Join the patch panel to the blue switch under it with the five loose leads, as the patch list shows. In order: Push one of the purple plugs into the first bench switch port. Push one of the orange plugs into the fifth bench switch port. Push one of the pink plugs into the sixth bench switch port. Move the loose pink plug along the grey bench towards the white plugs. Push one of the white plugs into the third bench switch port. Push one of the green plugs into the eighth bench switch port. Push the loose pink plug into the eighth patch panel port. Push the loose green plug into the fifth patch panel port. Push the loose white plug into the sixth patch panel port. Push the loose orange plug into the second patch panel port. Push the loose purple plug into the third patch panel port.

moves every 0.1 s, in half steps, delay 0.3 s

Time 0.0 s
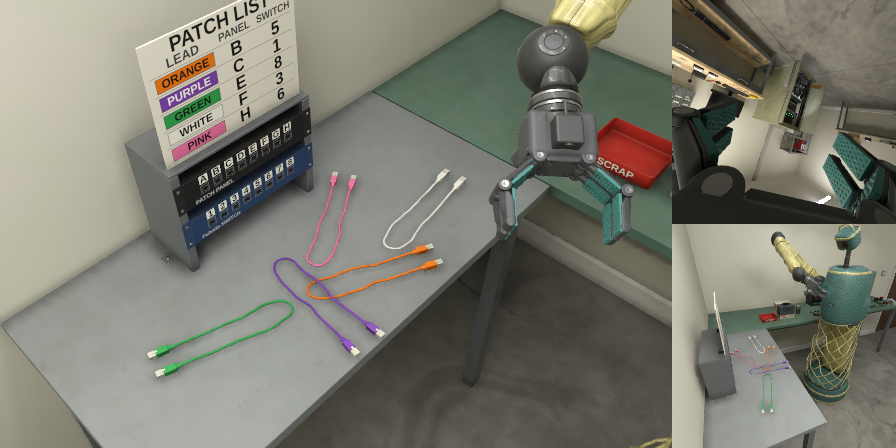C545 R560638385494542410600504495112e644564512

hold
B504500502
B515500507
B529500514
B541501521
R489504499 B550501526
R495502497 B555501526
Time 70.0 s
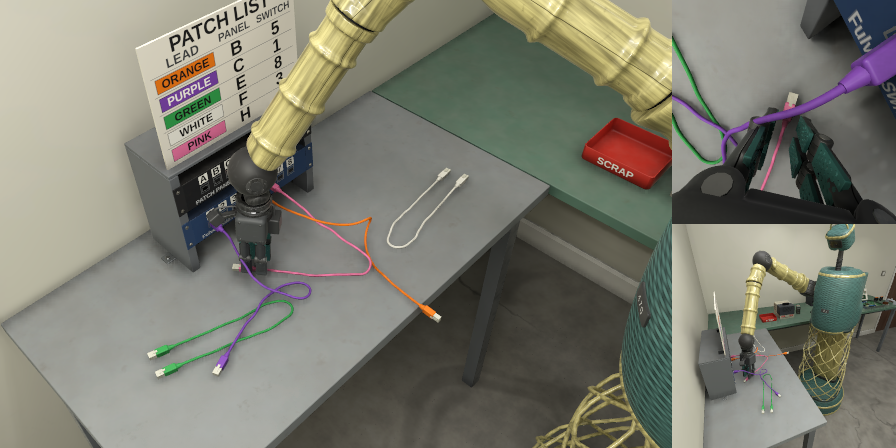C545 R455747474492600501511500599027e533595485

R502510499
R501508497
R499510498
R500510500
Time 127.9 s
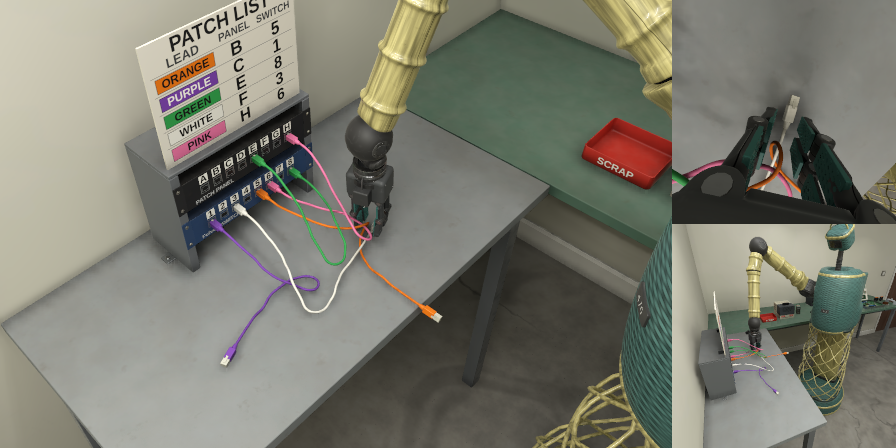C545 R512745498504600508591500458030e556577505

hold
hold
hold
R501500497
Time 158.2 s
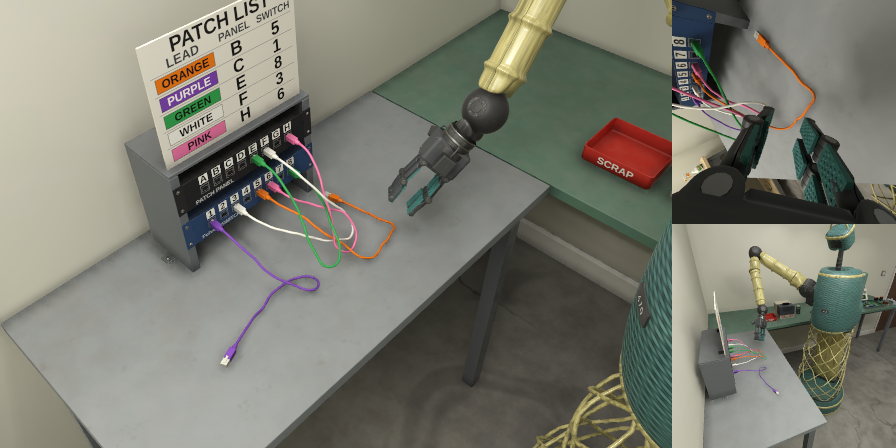C545 R529730500439577480579557478037e622589553

R468498538518458484506
R466502532523456488500
R466504530529458493503
R464508525532460496500
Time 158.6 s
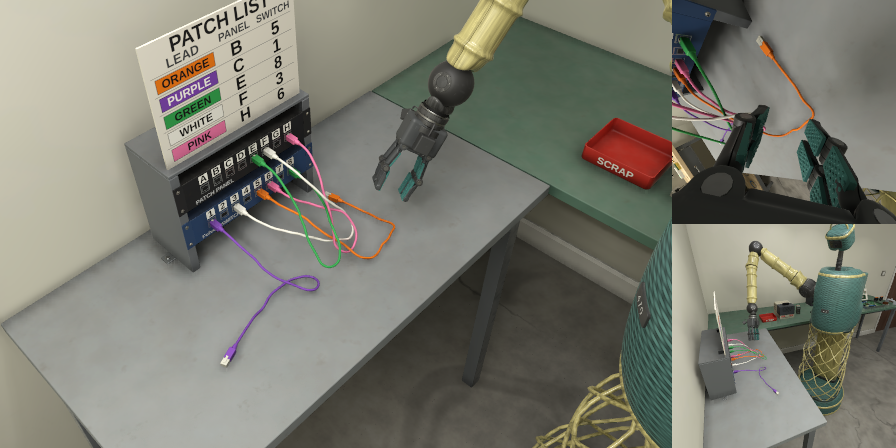C545 R523729509457586471590544499049e612580545

R465510522533460498500
R464512518533458498500
R466516518531460498500
R465522516530460496500
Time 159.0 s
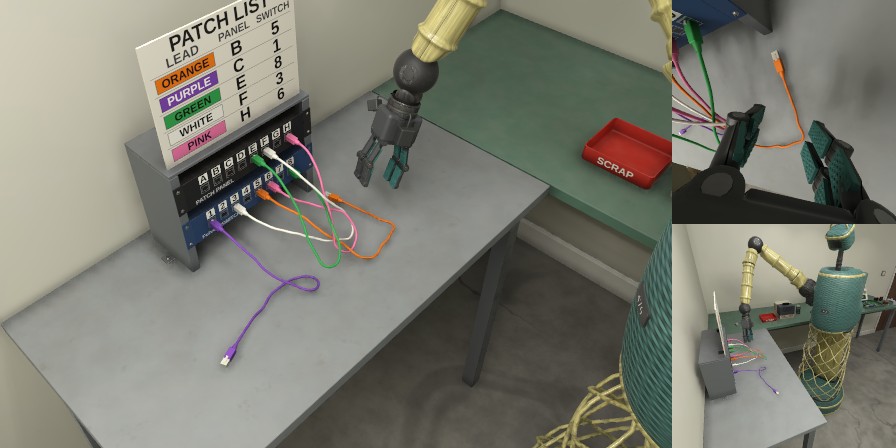C545 R516730516472593478587535535059e595574534

R466528513532462494500
R465534507531470492500
R464540506529478493500
R468538504522488495500
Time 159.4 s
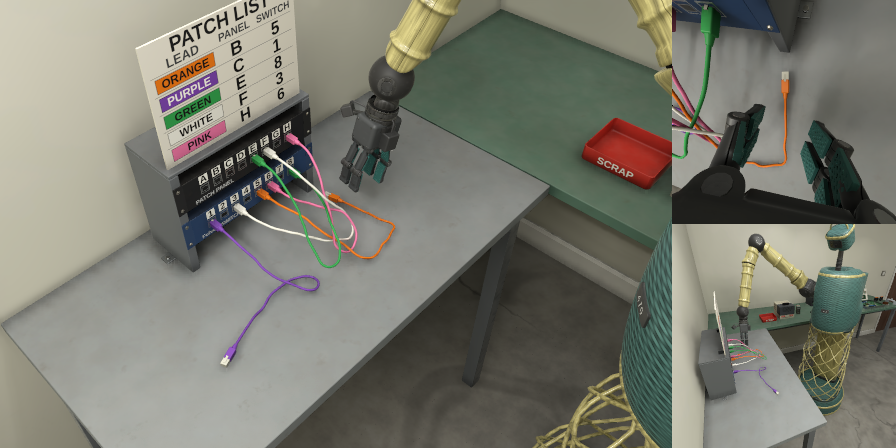C545 R508733520478597493571521567059e577571520

R478532503511498496500
R489518504
hold
hold
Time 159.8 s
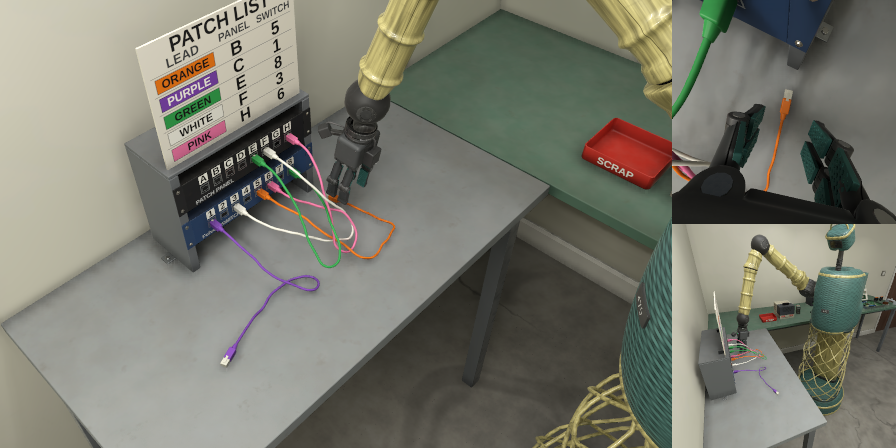C545 R500742522484598509558502581059e555575500

hold
R501502496499496496466
R503506495492492488500
R503508497488490483500e528522565
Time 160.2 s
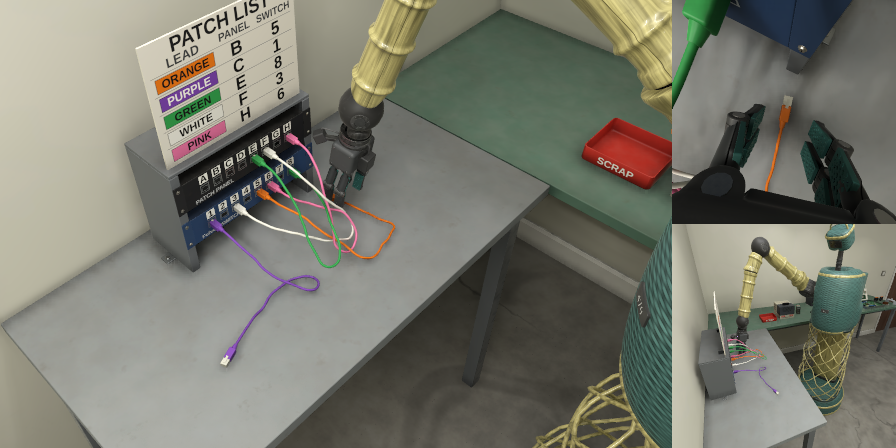C545 R498744522485598511559500581059e551577498

R504510499e517518545
R502510499e501510515
R499506496500498500500
R499506496
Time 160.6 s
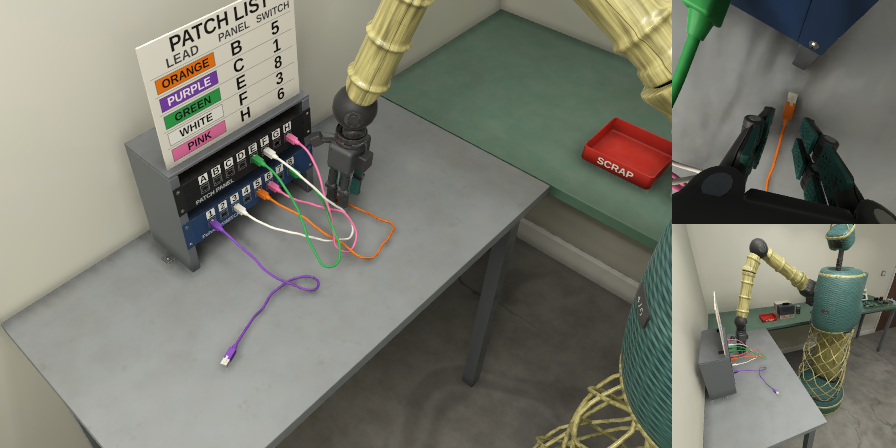C545 R499745522492600506555500584025e554580505

R502510499
R501512502
R500510500
R499508498
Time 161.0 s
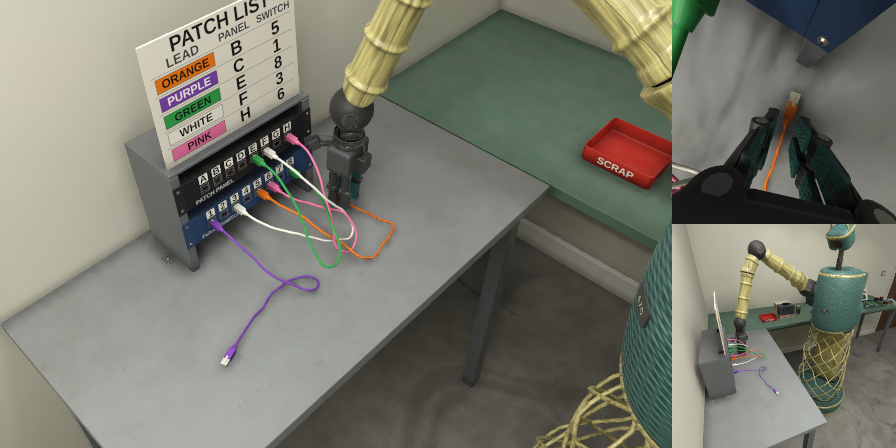C545 R499747521493600505553500585025e554582507

R499506498
R499508498
R500510500
R500510500
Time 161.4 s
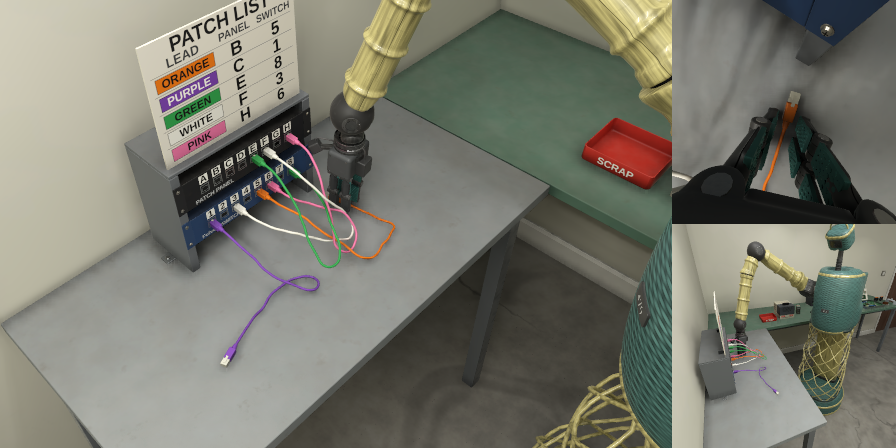C545 R499750522493600504553500584025e553583508

R500500500
hold
hold
hold
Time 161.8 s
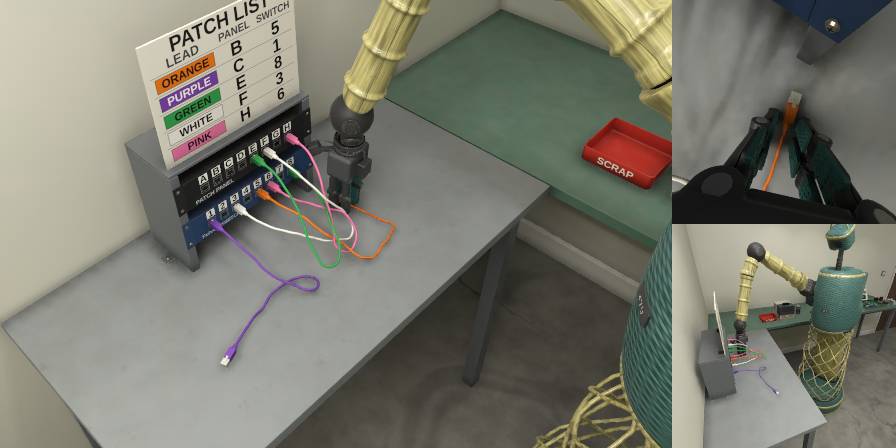C545 R499751522493600505554500584025e552584507

hold
hold
R501496497
R501494497
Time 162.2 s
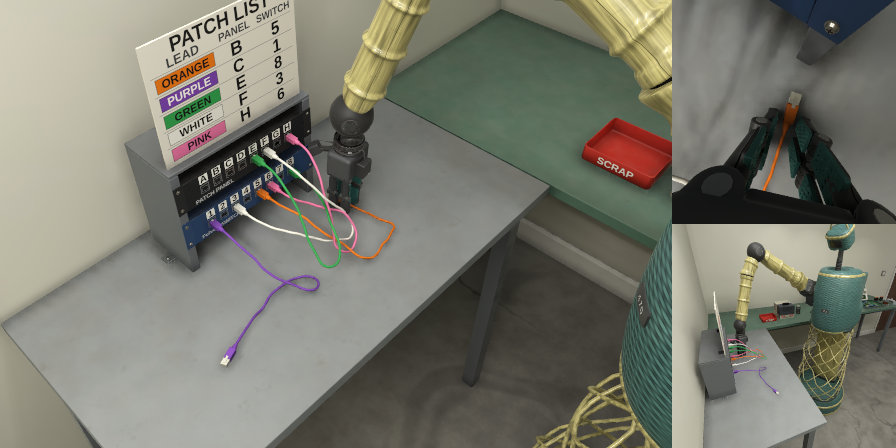C545 R499750522493600505554500584025e552584507

R500494500
R500496500500500500488
hold
hold
hold
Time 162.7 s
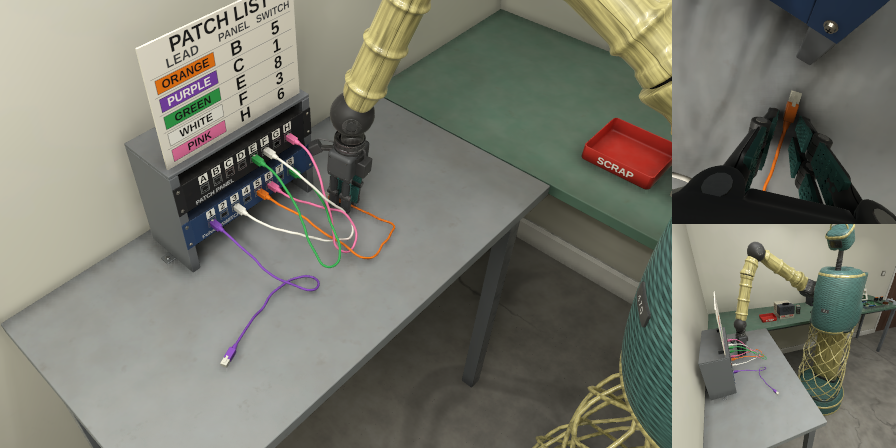C545 R499750521493600504554500584025e553584507

hold
R499504498
R500510500
R500510500
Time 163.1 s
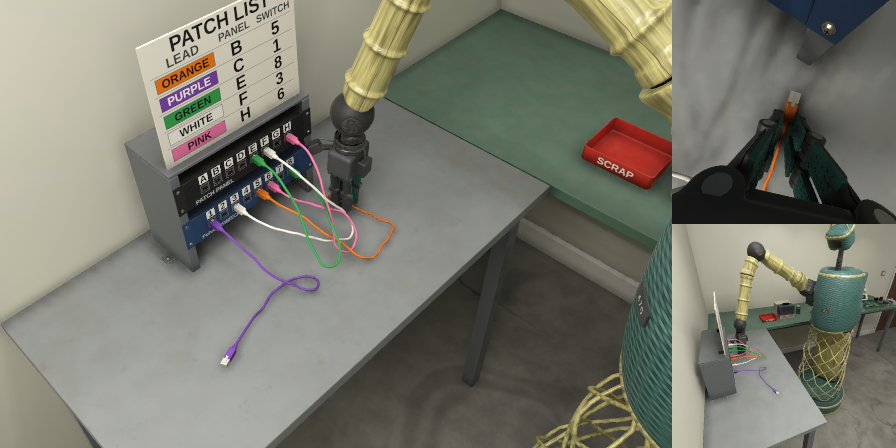C545 R499750522493600504554500584014e553583507

R500506500500500500486
hold
hold
hold
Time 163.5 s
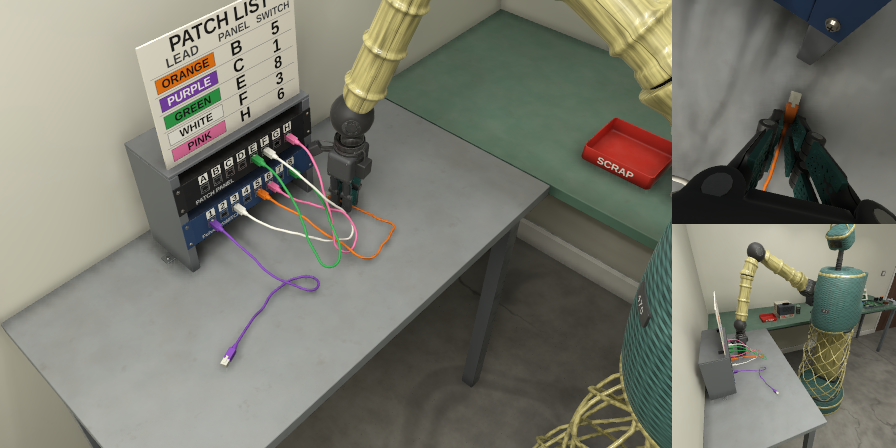C545 R499751522493600504553500584014e552584507

hold
hold
R504484494
R513464487
R526442477
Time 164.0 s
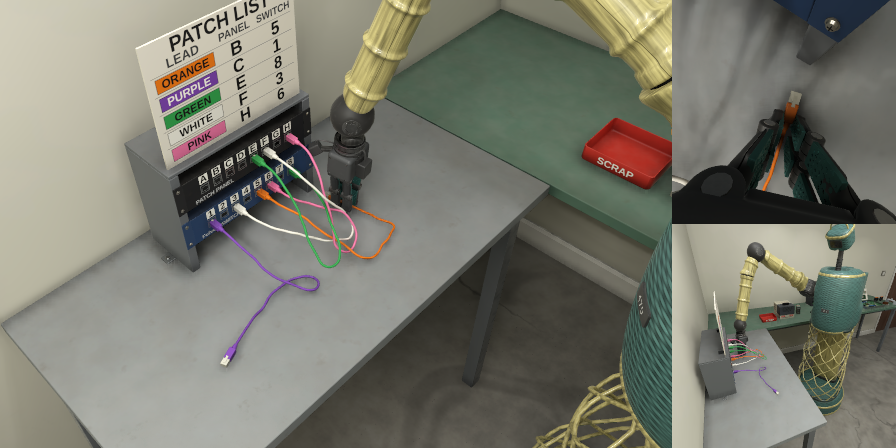C545 R499751522493600505553500585012e552584507

R539430466
R548422459499502498500
R552422453499504498500
R548420448499506498500
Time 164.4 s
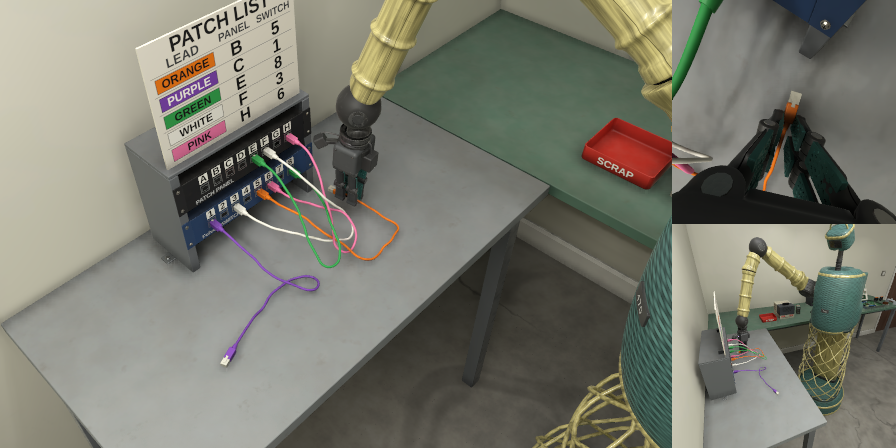C545 R503742518492600504553500585012e556578505

R543420446499506498500
R532422437499506498500
R517426429499506498500e545442445
R498436418499508496500e531454441
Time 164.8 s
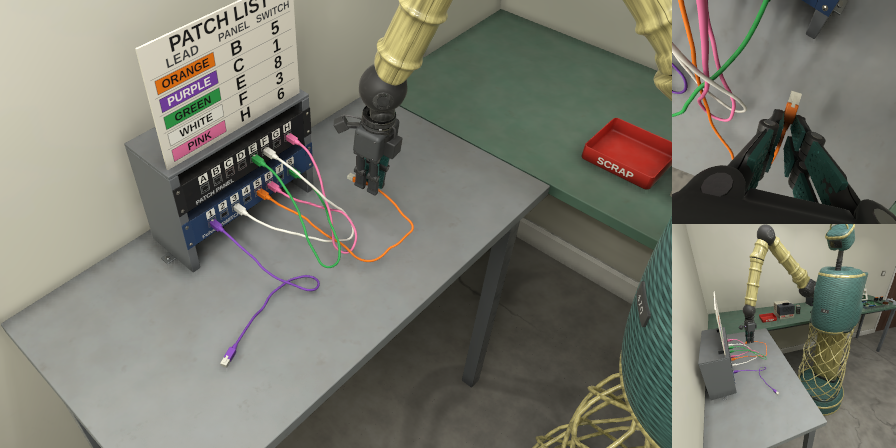C545 R513725508493600505556500583012e566561496

R481446411499508496500e515466436
R464458409499506498500e500478435
R449468409498506501500
R438476415498508501500
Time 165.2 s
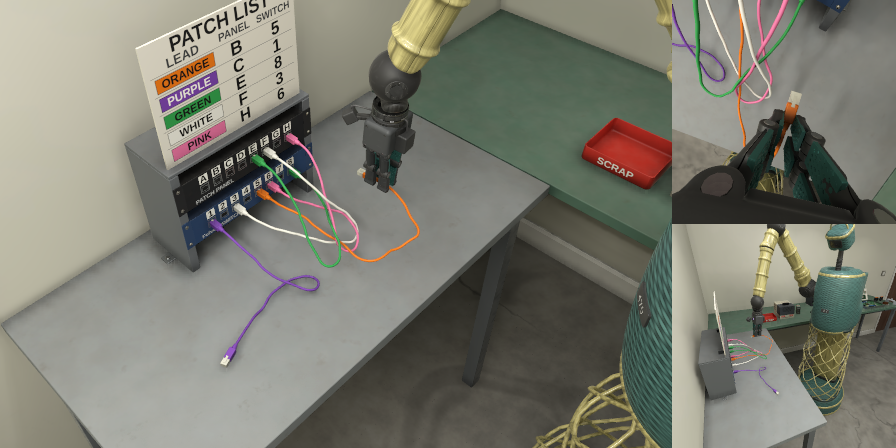C545 R516710492494600505561500579012e575548483

R431484424498508501500
R420490430500506500500
R414494438500506500500
R407498453498506501500
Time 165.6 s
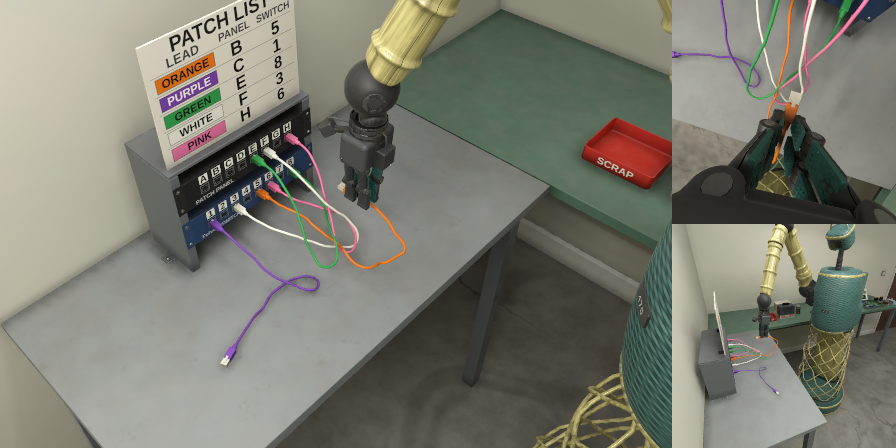C545 R505703473494600505565499576012e573544468

R402500471498506501500
R399504502e450542508
R401506526499502503500e452546526
R406508546e453548537
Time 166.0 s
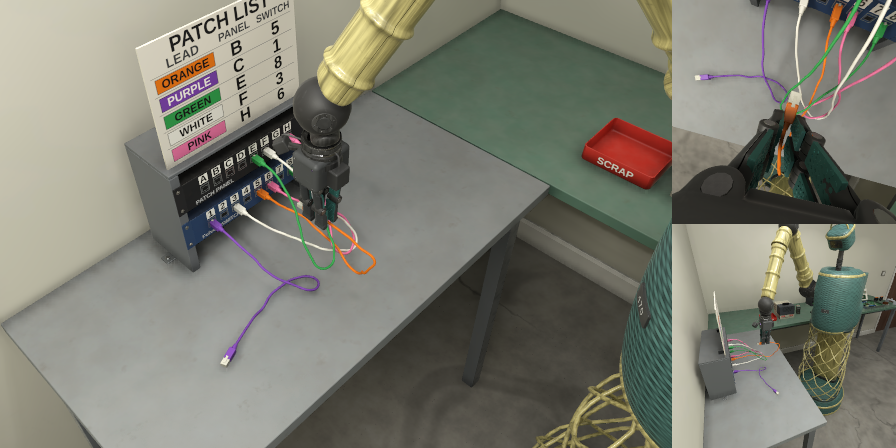C545 R485702461495600506568499573012e564549457

R414508558e456548538
R425510559e462548538
R438512554e469544533
R454510545e477534525
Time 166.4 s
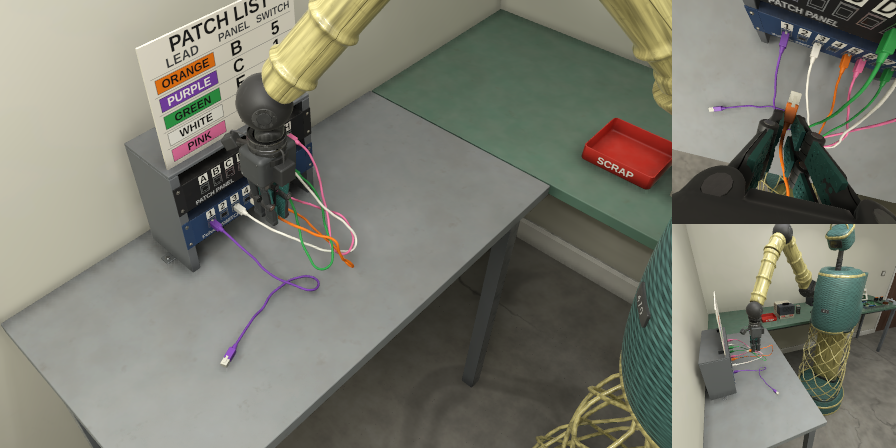C545 R464703467495600505570500572012e553559461

R467504534e485524518
R485500518e492512509
Re499502503
R500498500
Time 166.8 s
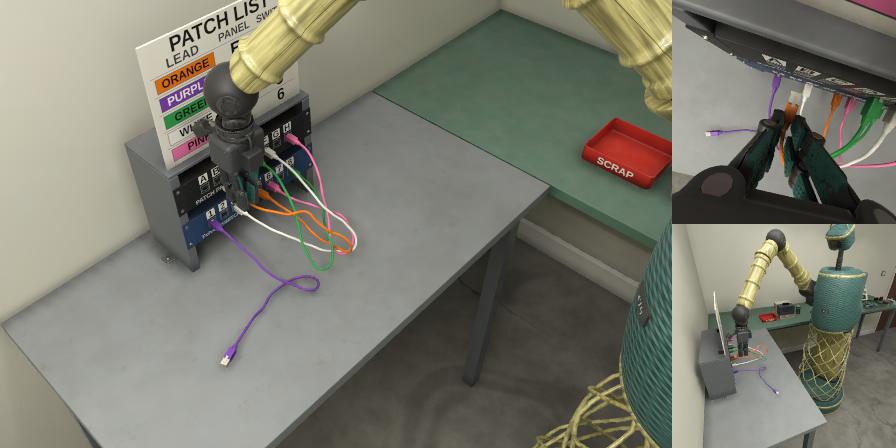C545 R452705478495600505569500572012e545568469

hold
hold
R499500498503500503500
R499498498506500506500
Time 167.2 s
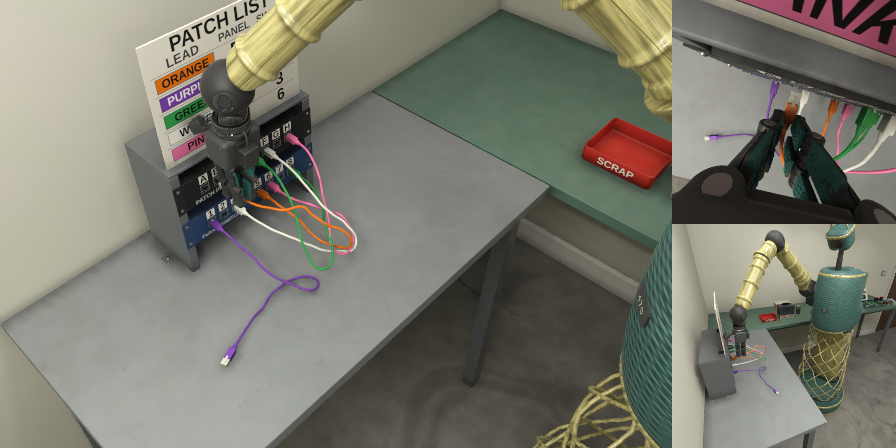C545 R450705479494600505569500572012e545570470

R499496498
R496498501503502501500
R494500506
R490500509
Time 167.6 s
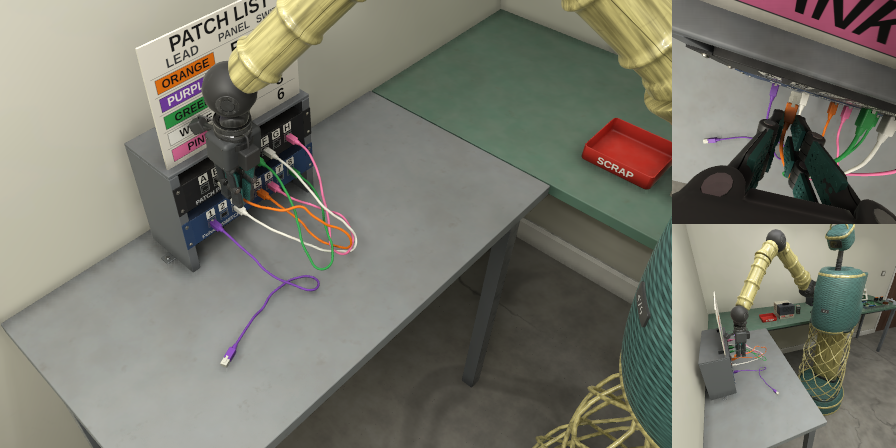C545 R450705479492599508569500572012e545569468

R490498509
R490498509
R489500510
R485500513
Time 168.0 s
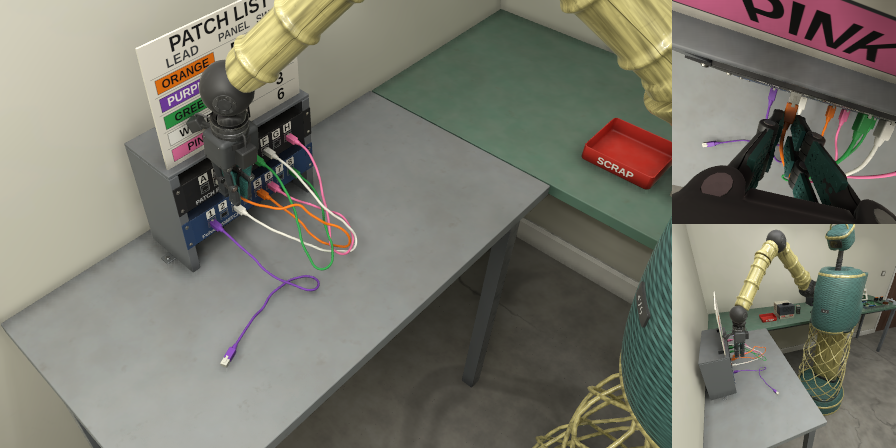C545 R448705481492599508570500572013e544569467

R482500516
R479500520
R481500519
hold
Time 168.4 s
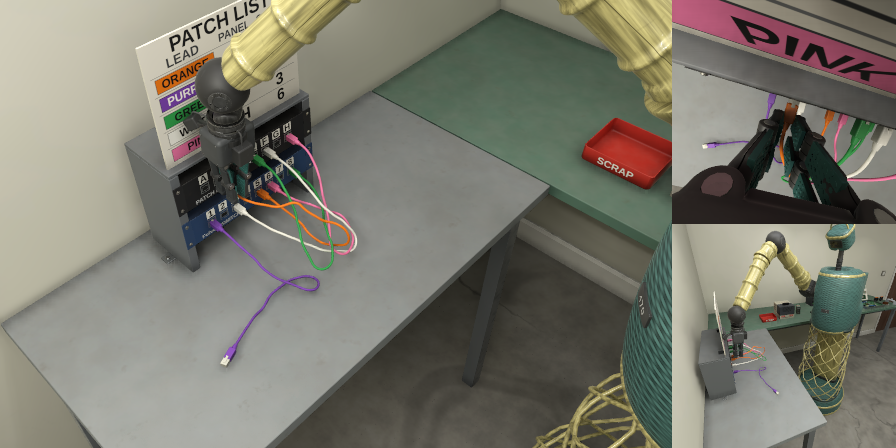C545 R447705482493599508570499571013e543571468

R487502513
hold
R487502513503500503510
R492502509503500503506
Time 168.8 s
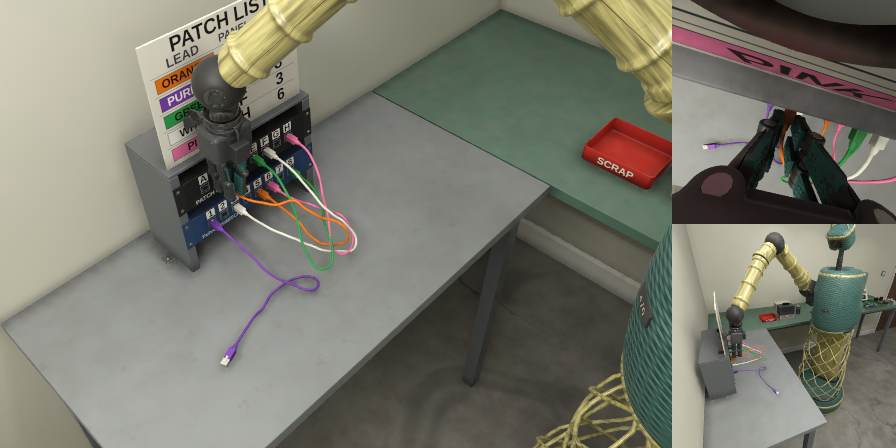C545 R446705483494600507570499572012e542572470

R497502503503500503510
R506502494
hold
hold
R501496497
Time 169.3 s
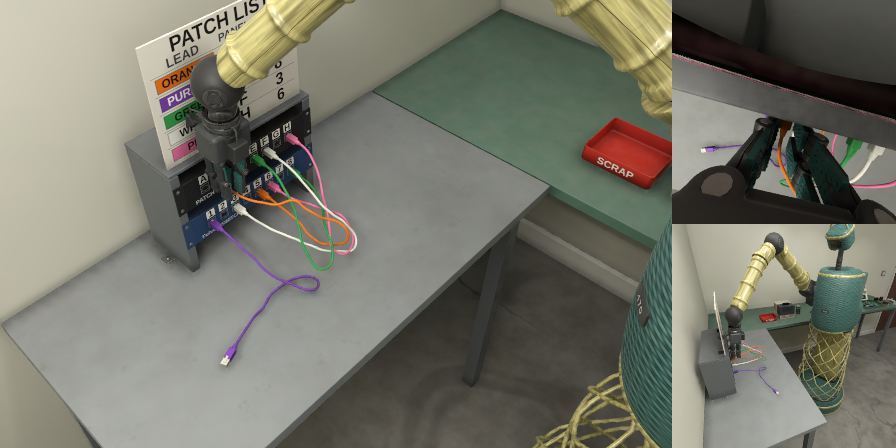C545 R445705484493599508570499571019e542572469

R506480494
R517458482498500501507e527468498
R537444460499496503500e544448494
R554446440495488504526
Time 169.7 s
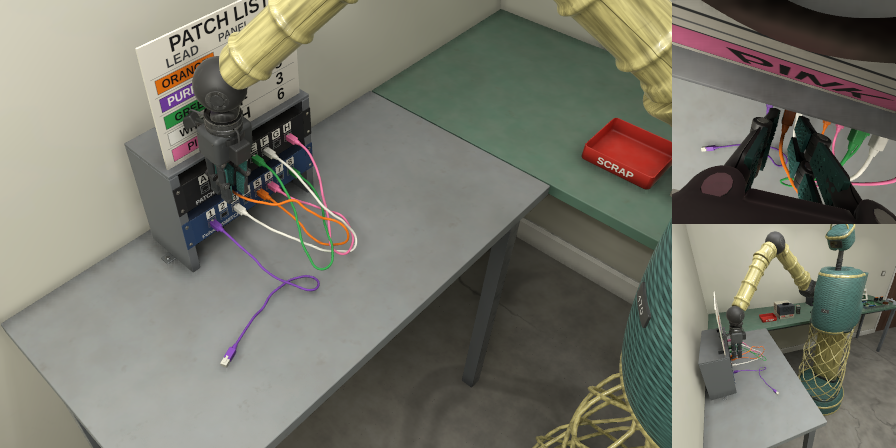C545 R446705483492599508570499572023e543571468

R543460427485472513500
R525474422477458525517
R507488432473452532500
R494496443471454539506
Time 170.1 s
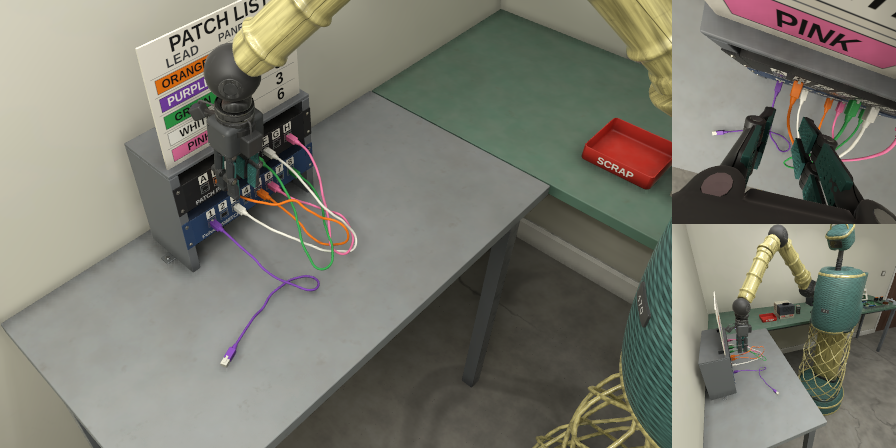C545 R453695475490599506567502574042e552561467

R486502446472454543500
R485504448475456544500e525576647
R484510446481454546500e514590632
R486518444488452548500e504606621
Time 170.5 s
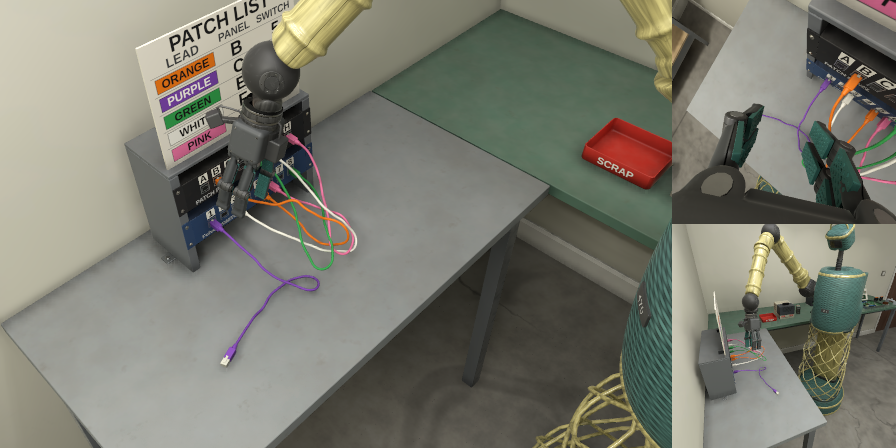C545 R456691460470594482536529589065e563560490

R487528441502450544500e488602586
R488540443518448534500
R488550451532448521500
R491558461541450510500
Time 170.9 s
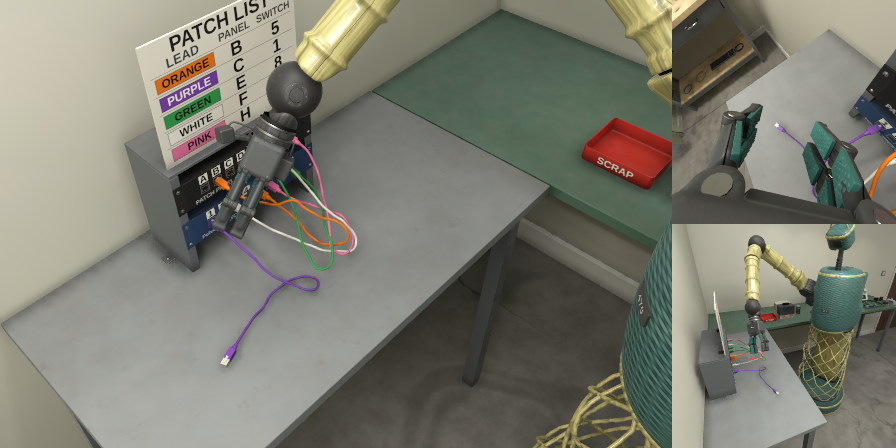C545 R453694448452577457491545589065e566577516

R497560472546452498500
R501560483549456488500
R499558490547454484500
R499558490542452482500
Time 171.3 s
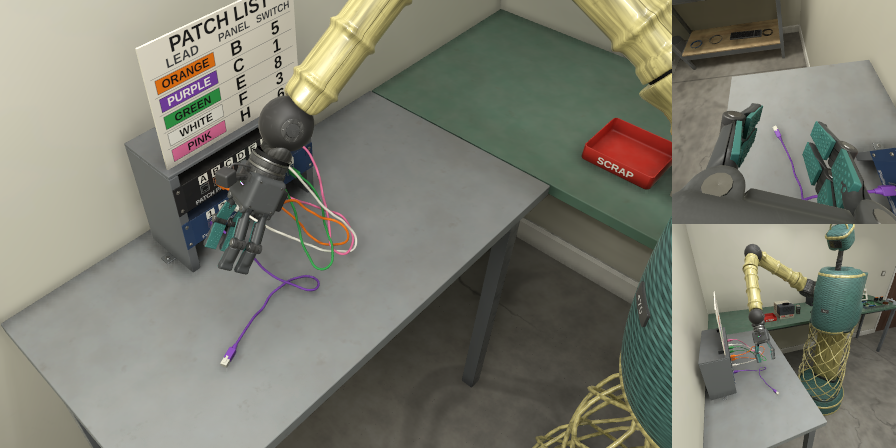C545 R451704438457579455451521584065e557586515

R501572489534450482500
R499586492527448487500
R499594492516460492500
R499590490506478498500e460564486
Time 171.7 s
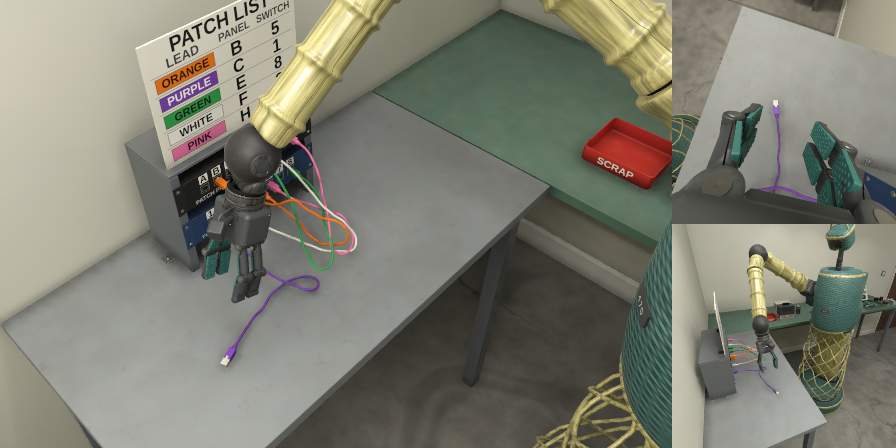C545 R450717435480594474425502566065e544588498

R501576489503490501500e472552492
R500556494e480536492
R501530497500500500500e489518493
R499508498
